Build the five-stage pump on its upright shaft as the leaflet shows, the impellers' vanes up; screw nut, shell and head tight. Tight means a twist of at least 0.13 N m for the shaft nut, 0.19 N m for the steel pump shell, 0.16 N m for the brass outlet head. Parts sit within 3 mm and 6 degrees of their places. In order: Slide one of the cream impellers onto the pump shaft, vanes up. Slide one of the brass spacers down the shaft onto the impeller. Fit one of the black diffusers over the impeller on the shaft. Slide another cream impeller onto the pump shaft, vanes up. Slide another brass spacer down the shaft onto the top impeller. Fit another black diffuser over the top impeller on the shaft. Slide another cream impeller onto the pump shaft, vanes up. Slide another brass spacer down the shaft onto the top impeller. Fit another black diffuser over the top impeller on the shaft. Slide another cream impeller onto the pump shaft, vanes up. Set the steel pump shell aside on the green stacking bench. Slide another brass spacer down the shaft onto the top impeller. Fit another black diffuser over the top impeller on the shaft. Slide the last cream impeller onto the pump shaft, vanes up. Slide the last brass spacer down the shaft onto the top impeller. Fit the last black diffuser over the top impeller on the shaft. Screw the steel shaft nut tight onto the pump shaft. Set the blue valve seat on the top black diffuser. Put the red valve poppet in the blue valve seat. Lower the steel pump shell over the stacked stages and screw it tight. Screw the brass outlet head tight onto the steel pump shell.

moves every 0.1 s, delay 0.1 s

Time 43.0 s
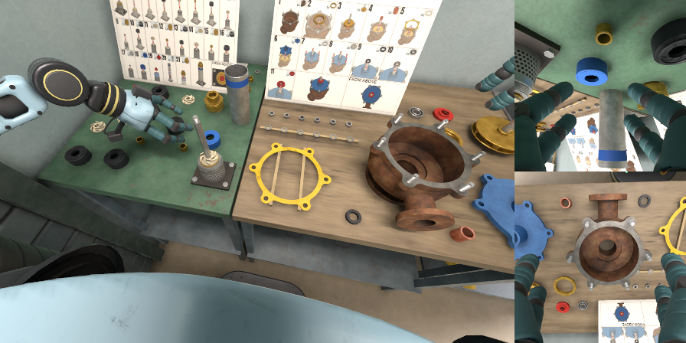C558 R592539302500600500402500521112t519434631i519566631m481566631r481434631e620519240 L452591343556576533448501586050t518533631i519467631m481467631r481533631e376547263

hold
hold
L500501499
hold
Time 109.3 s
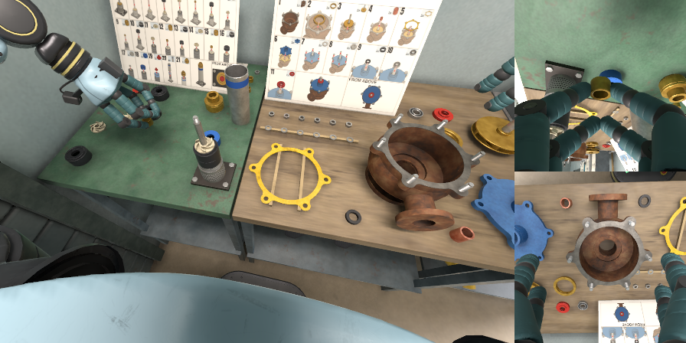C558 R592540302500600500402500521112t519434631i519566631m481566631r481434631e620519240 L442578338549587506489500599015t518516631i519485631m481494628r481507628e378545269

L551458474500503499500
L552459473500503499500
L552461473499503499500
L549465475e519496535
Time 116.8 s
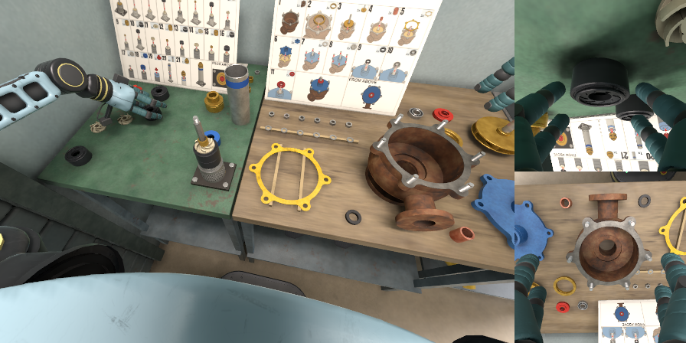C558 R592540302500600500402500521112t519434631i519566631m481566631r481434631e620519240 L418606379539577551420500561065t518541631i519459631m481460631r481541631e381552277

Lt500494500i500506500m500505500r500494500
Lt500488500i500512500m500511500r500488500
Lt500488500m500511500r500488500
Lt500488500i500512500m500512500r500488500
Lt500501500i500500499m500512500r500488500
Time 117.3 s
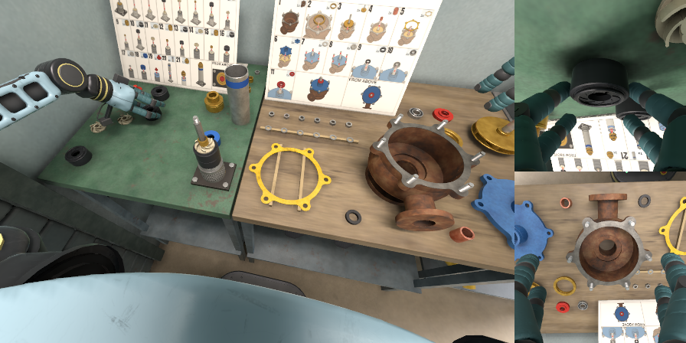C558 R592540302500600500402500521112t519434631i519566631m481566631r481434631e620519240 L418606379539577551420500561050t518532631i519466632m481468632r481531631e381552277

Lt500498499i500506499m500503499r500497499
Lt500494498i500512497m500506497r500495498
Li500513498r500497498
Lt500491499i500514498m500506498r500495499
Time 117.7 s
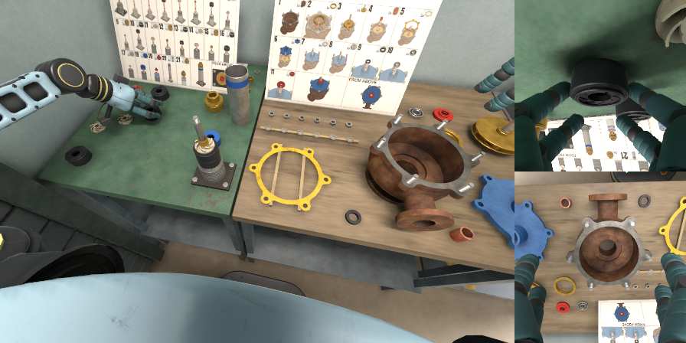C558 R592540302500600500402500521112t519434631i519566631m481566631r481434631e620519240 L418606379539577551420500561050t518532631i519466631m481475631r481524630e381552277

hold
hold
hold
L501491498
L503481496500501500500
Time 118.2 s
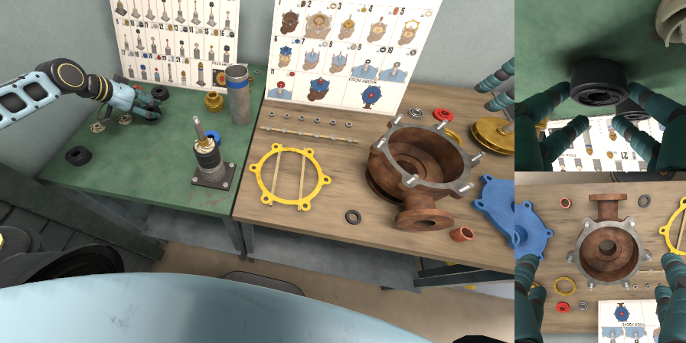C558 R592540302500600500402500521112t519434631i519566631m481566631r481434631e620519240 L418606379539577551420500561048t518531631i519467631m481481629r481520629e381552277

L509469490500504500500
L516461483500507500500
L524456476500512500500
L530454469500515500500
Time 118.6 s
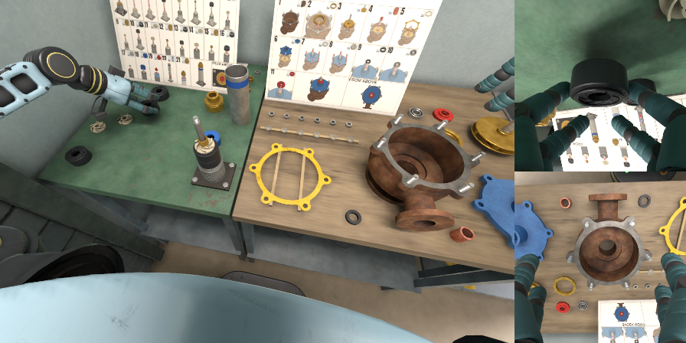C558 R592540302500600500402500521112t519434631i519566631m481566631r481434631e620519240 L421598376540577550422500563048t518531631i519467631m481481629r481520629e380549275

L535455465500517499500
L537456463500518499500
L538457462500519499500
L539458460500520500500
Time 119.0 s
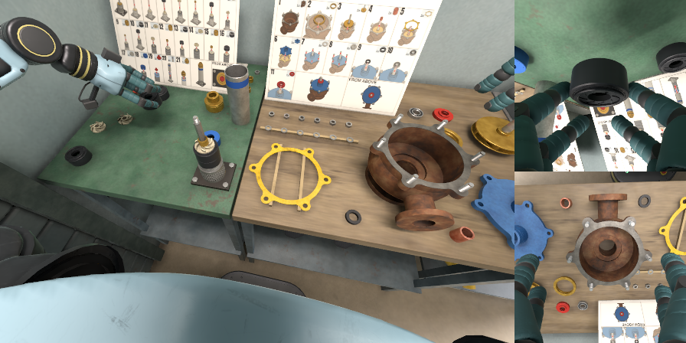C558 R592540302500600500402500521112t519434631i519566631m481566631r481434631e620519240 L431584366548577543434500575048t518531631i519467631m481481629r481519629e378546270

L539460460500520500500
L539461459499520500500
L540462458499521499500
L541464458499521499500
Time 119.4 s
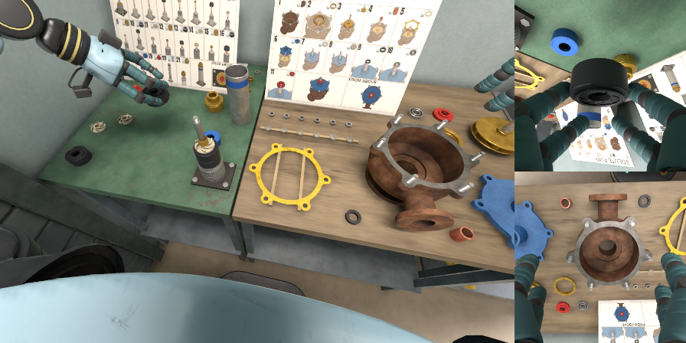C558 R592540302500600500402500521112t519434631i519566631m481566631r481434631e620519240 L443572354555577533450499586048t518531631i519467631m481481629r481519629e378545270

L542465457500521499500
L542466457500521500500e508500519
L542468456500522500500e510499522
L541472456499522500500e511498524
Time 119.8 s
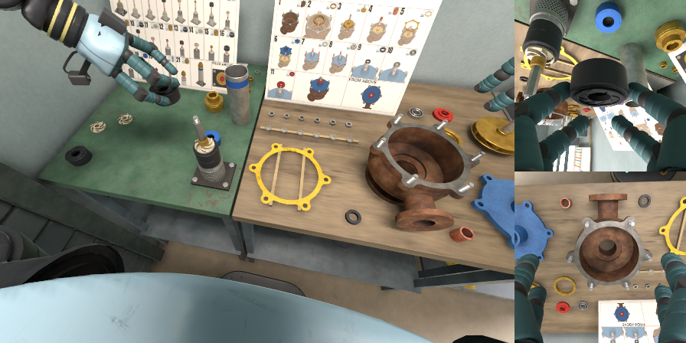C558 R592540302500600500402500521112t519434631i519566631m481566631r481434631e620519240 L456560340561577519471499596048t518531631i519467631m481481629r481519629e379545274

L538478460499520499500e512498523
L533486465499517499500
L524495474500513499500
L516502482500509499500
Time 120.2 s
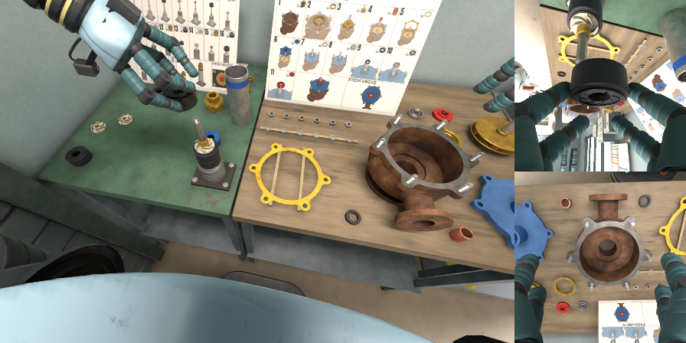C558 R592540302500600500402500521112t519434631i519566631m481566631r481434631e620519240 L471551325564577503496500600048t518531631i519467631m481481629r481519629e382544281

L508504490
hold
hold
hold
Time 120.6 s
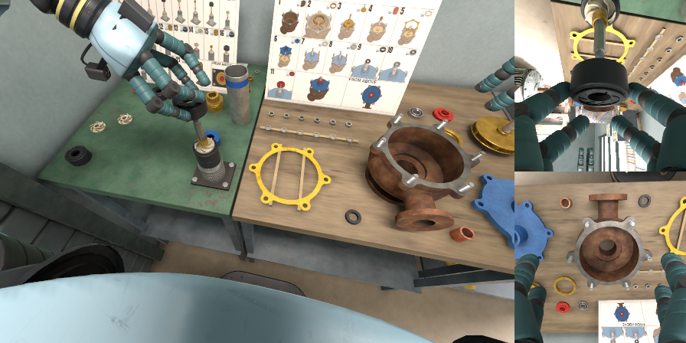C558 R592540302500600500402500521112t519434631i519566631m481566631r481434631e620519240 L475552321564576498503500600048t518531631i519467631m481481629r481519629e383544283

hold
L500502499
L500505499
L500508499
L500511499
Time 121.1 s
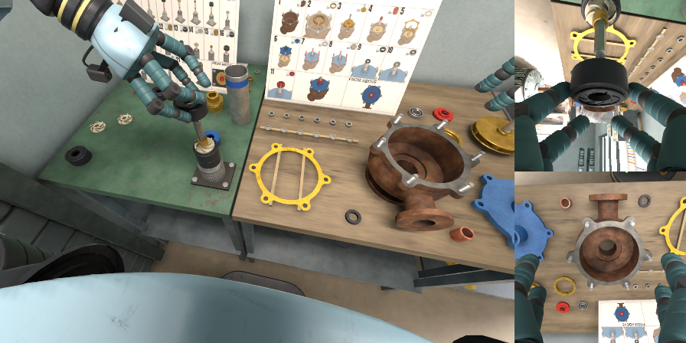C558 R592540302500600500402500521112t519434631i519566631m481566631r481434631e620519240 L475552320565576498504500600048t518531631i519467631m481481629r481519629e383544282

L500512499
L500513499
L500515499
L499518499
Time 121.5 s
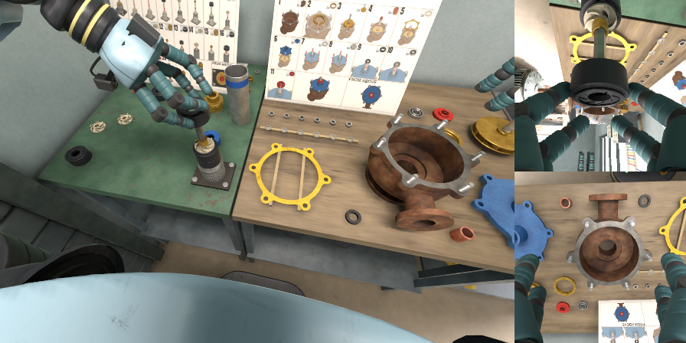C558 R592540302500600500402500521112t519434631i519566631m481566631r481434631e620519240 L475556321565576498504500600048t518531631i519467631m481481629r481519629e382545281

L499525499500500501500
L500531499
L500534499
L499533499
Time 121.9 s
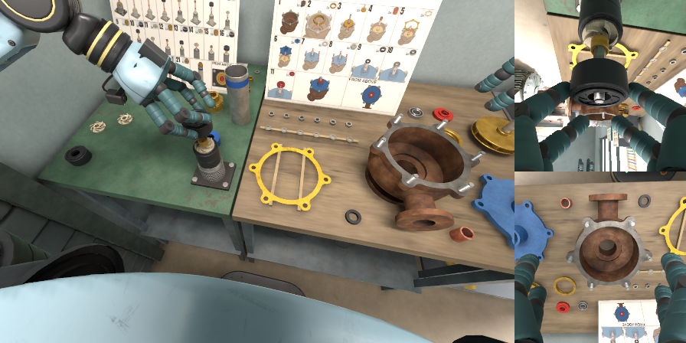C558 R592540302500600500402500521112t519434631i519566631m481566631r481434631e620519240 L475564321564577498504500600048t518531631i519467631m481481629r481519629e381546279

L499527498
L499522499
L500516499
L500512499
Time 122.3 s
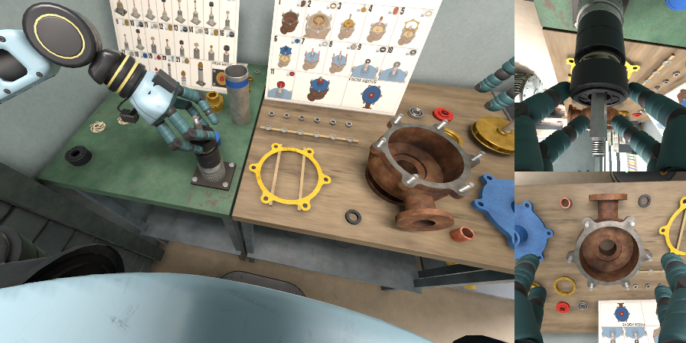C558 R592540302500600500402500521112t519434631i519566631m481566631r481434631e620519240 L475573321564577498504500600048t518531631i519467631m481481629r481519629e380547276

hold
hold
hold
Lt500494499i500510499
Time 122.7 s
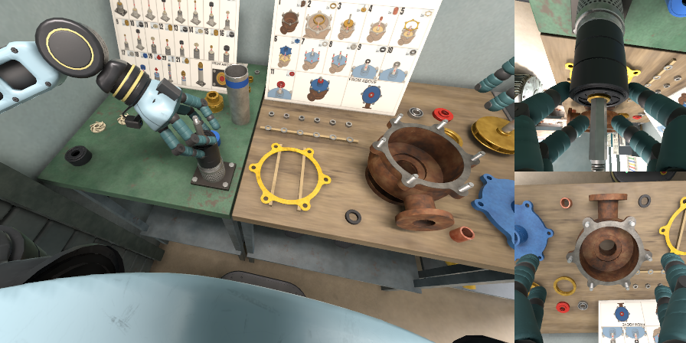C558 R592540302500600500402500521112t519434631i519566631m481566631r481434631e620519240 L475577321564577498504500600048t518531631i519467631m481481629r481519629e380547276

L500499499t500498500i500503500
Lt500501500i500499500m500499500r500501500
L500496499t500503500i500497500m500497500r500504500
L500488499t500505500i500495500m500494500r500506500
L498477500500499500500t500511500i500489500m500482502r500518502
L494467503500497500500t500507500i500492500m500482502
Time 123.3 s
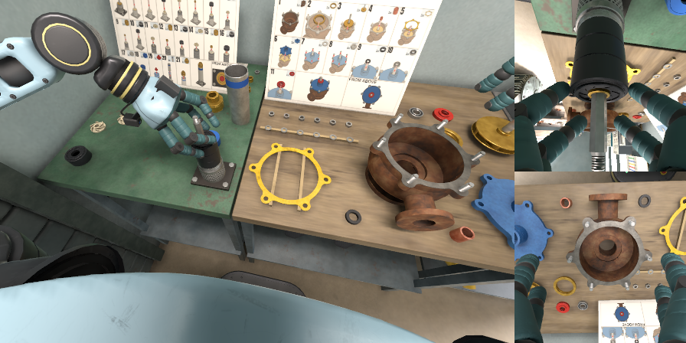C558 R592540302500600500402500521112t519434631i519566631m481566631r481434631e620519240 L475576321564577498504500600054t518534631i519464631m481479629r481522629e380547276

L488461507500494499500t500503500i500498500r500514501
L479465513500489499500
L469472520500484499500i500503500m500496500r500504500
L457485528500477499500
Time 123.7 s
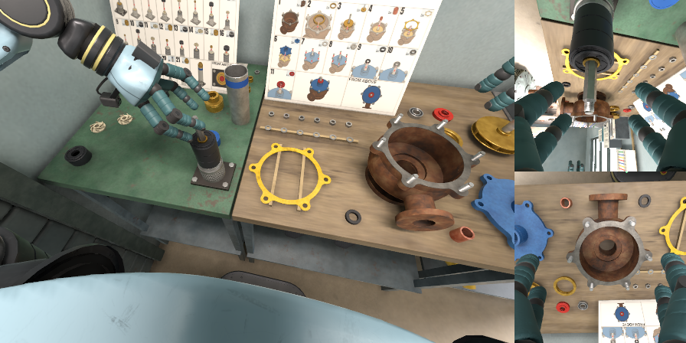C558 R592540302500600500402500521112t519434631i519566631m481566631r481434631e620519240 L470563324564576503495500600066t518540631i519458631m481462631r481538631e380545275

L447497534500472500500
L441509538501469500500
L439517539501468500500
L438525540501468500500e495496473
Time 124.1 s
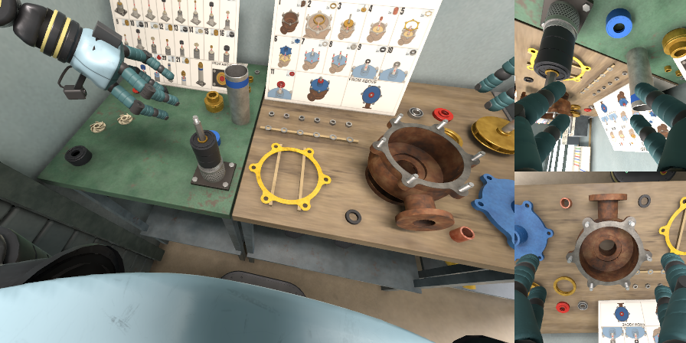C558 R592540302500600500402500521112t519434631i519566631m481566631r481434631e620519240 L453562336561576523464500593064t518540631i519459631m481460631r481540631e377543266

L439529539501468500500
L440533538501469500500
L441536537501469500500
L442538537501469500500
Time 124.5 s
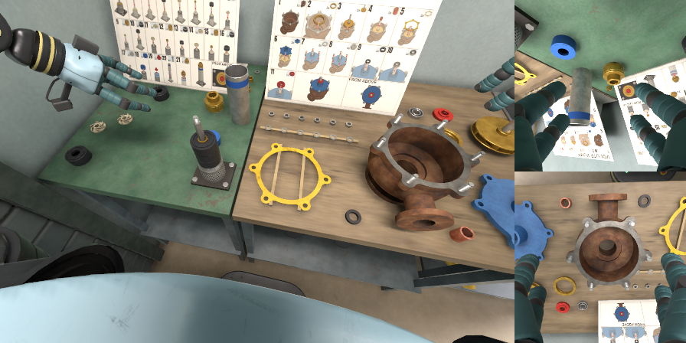C558 R592540302500600500402500521112t519434631i519566631m481566631r481434631e620519240 L435571349552575541437501578064t518540631i519460631m481460631r481540631e375542257

L442540536501469501500
L444542535501470501500
L446542534501471501500
L451540530501474501500
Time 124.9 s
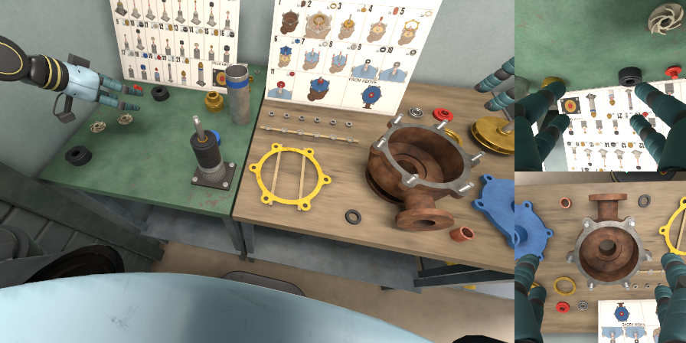C558 R592540302500600500402500521112t519434631i519566631m481566631r481434631e620519240 L415584362535575556414501552064t518540631i519460631m481460631r481540631e375541257

L457537526501477501500
L468530519501483501500
L478523513501488501500
L488515507501493501500
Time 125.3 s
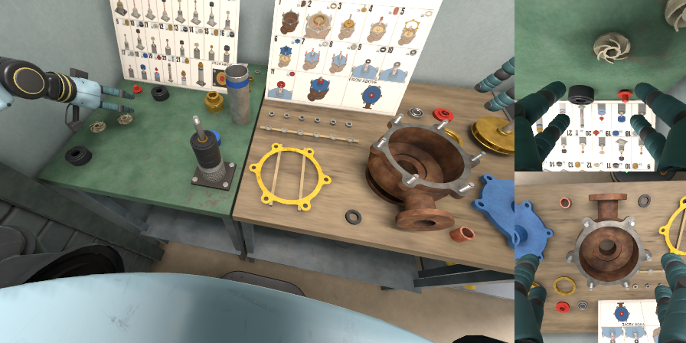C558 R592540302500600500402500521112t519434631i519566631m481566631r481434631e620519240 L399597372517575564403501526064t518540631i519460631m481460631r481540631e376543262

hold
L499502500
L500500499500499500500
hold
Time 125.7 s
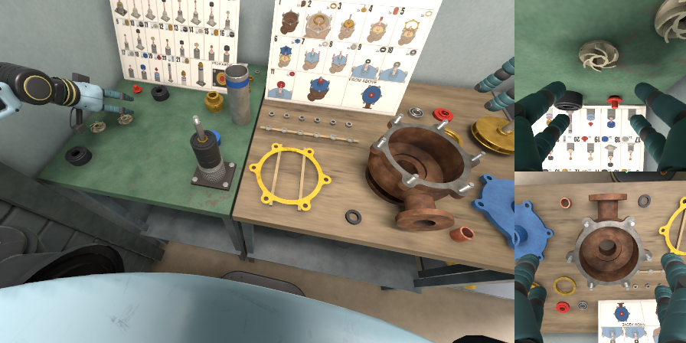C558 R592540302500600500402500521112t519434631i519566631m481566631r481434631e620519240 L397600374514574565402500521064t518540631i519460631m481460631r481540631e376544263

hold
L501504499t500495500i500504500m500505500r500495500
L502509498
L502516498t500495500i500504500m500505500
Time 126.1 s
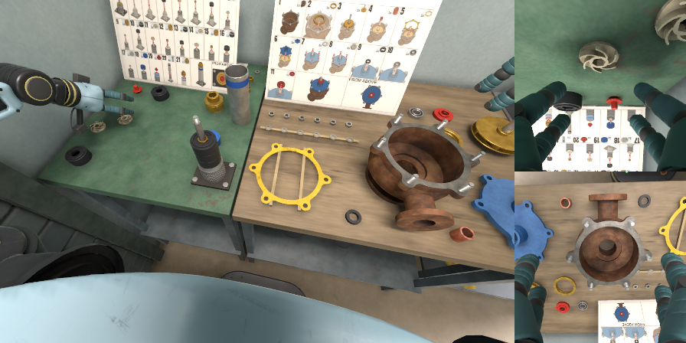C558 R592540302500600500402500521112t519434631i519566631m481566631r481434631e620519240 L397601374514574565402500521061t518538631i519461631m481462631r481538631e376544264

L501519498t500499500i500501500m500501500r500499500
L501518498t500496499i500507499m500507499r500493499
L501514499t500499500i500503500m500501500r500498500
L501509499t500496499i500505499m500505499r500495499
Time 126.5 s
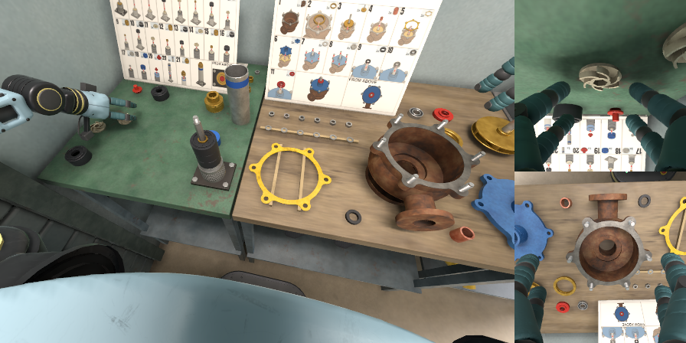C558 R592540302500600500402500521112t519434631i519566631m481566631r481434631e620519240 L397606373514574565402500521055t518535631i519464631m481465631r481535631e377545264

L500504499t500501500i500499500m500499500r500502500
Li500499500
Lm500498501
hold
hold
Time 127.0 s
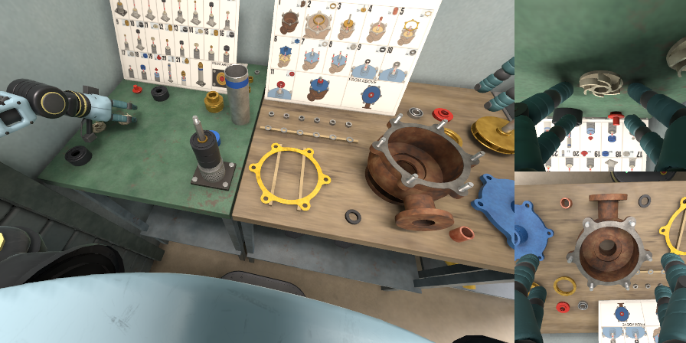C558 R592540302500600500402500521112t519434631i519566631m481566631r481434631e620519240 L397608373514574565402500521050t518533631i519467631m481466631r481534631e376545265

Lt500489500i500512500m500512500r500488500
hold
Lt500488500m500512500r500488500
Lt500499500i500501500m500505500r500495500
Lt500499500i500502500r500499500
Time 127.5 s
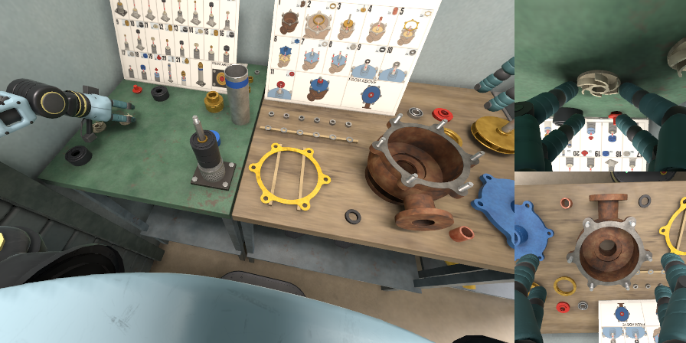C558 R592540303500600500402500521112t519434631i519566631m481566631r481434631e620519240 L397608373514574565402500521038t518525631i519471632m481477631r481523631e376545265

Lt500496499i500508498m500505498r500495499
Lt500493498i500513497m500509497r500492497
hold
Lt501493498i500513497m500506498r500494498
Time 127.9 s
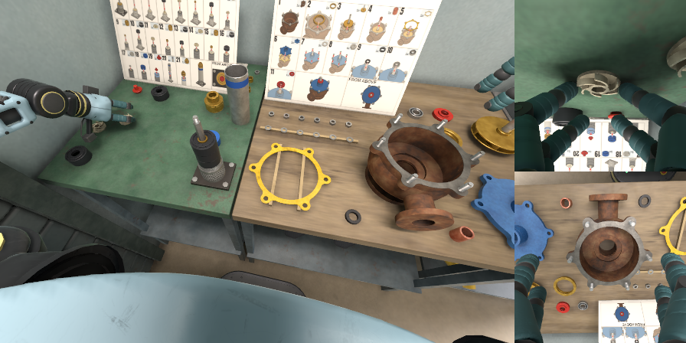C558 R592540303500600500402500521112t519434631i519566631m481566631r481434631e620519240 L397608373514574565402500521037t518525631i519472631m481483629r481518630e376545265

hold
hold
L501491498500501501500
L504480496500503500500
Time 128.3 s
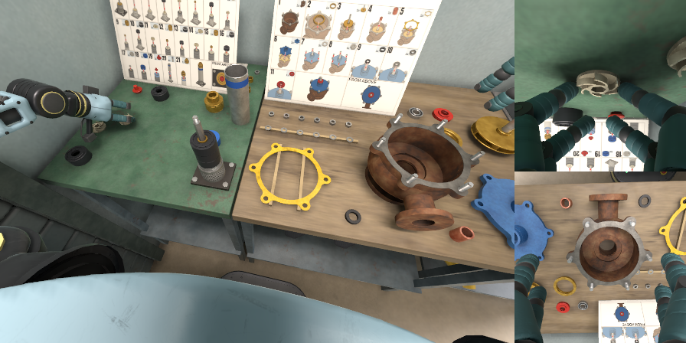C558 R592540303500600500402500521112t519434631i519566631m481566631r481434631e620519240 L397608373514574565402500521036t519524631i519472631m481487628r481514628e376545265

L514466490501509500500t500494499i500511498m500499501r500501501
L526457482501517500500t500496500i500508499m500496502r500504502
L539452474500525500500t499497500i500507499m500495502r500505502
L548449469500531500500t500495499i500508499m500497501r500503501
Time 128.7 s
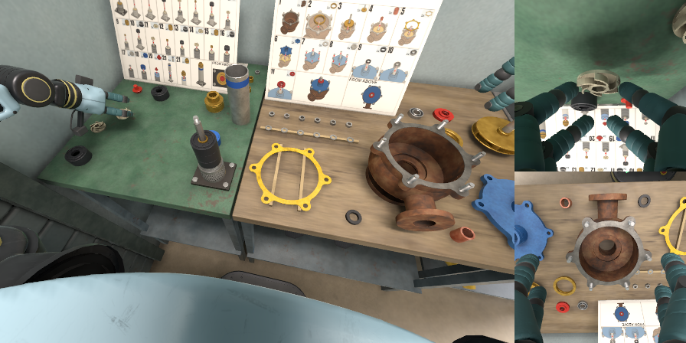C558 R592540302500600500402500521112t519434631i519566631m481566631r481434631e620519240 L403597370521574564405500532037t519525631i519472631m481485629r481515629e376543261

L554450465500535500500i500509499m500500499r500500499e498500488
L557451462500538499500t500493498i500510498m500502499r500498499e499502493
L559453460500540499500i501512498m500503499r500497499
L560455459499541499500t500493498i501513497m500504499r500497499
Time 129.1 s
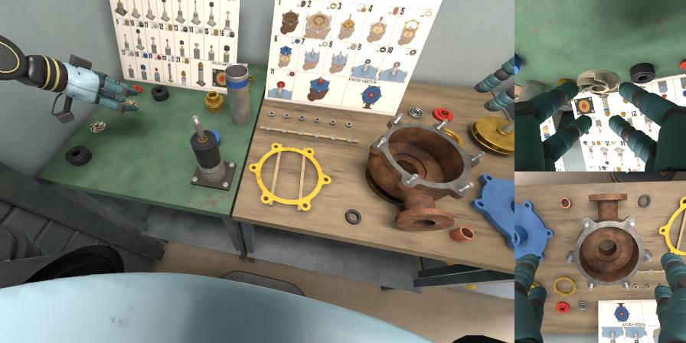C558 R592540302500600500402500521112t519434631i519566631m481566631r481434631e620519240 L421581358543574551424499565036t519525631i519472632m481484629r481516629e375542257

L561456459500541499500i501513497r500497499
L561457458500541499500
L562459457500542499500i501512497m500501500
L562461456499543500500
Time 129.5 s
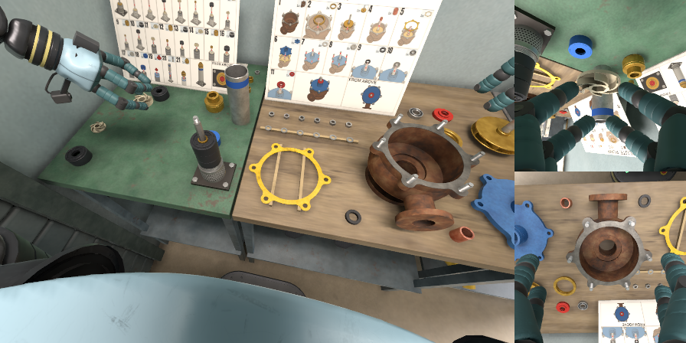C558 R592540302500600500402500521112t519434631i519566631m481566631r481434631e620519240 L438569346560574530456499590036t519525631i519472631m481487628r481514628e376543260

L563463456499543500500
L562466457499542499500
L557473460500539499500
L550481464500535499500
